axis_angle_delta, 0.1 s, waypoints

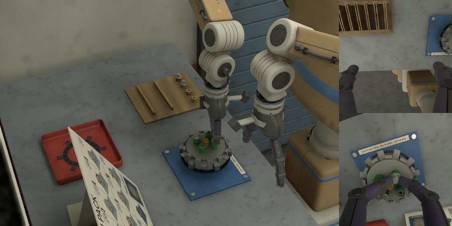R 346 -59 122, 0 1 -100, 32 95 0, 7, tips 0 -12 145, 0 12 147. L 347 172 249, 0 0 -100, 0 -100 0, 126, tips 0 75 146, 0 -74 147. Base. Camera 859 921 1128, -28 -71 -64, -92 39 -3

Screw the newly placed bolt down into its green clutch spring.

right position: 0.0 0.0 0.1; rotation: -0.02 0.00 -1.00 30.2; gripper: 1.3; thumb: 0.0 -0.5 0.0; index: 0.0 0.4 0.0
left position: 0.0 -0.1 0.0; rotation: 0.64 -0.77 0.07 0.1
base: 0.0 0.0 0.0
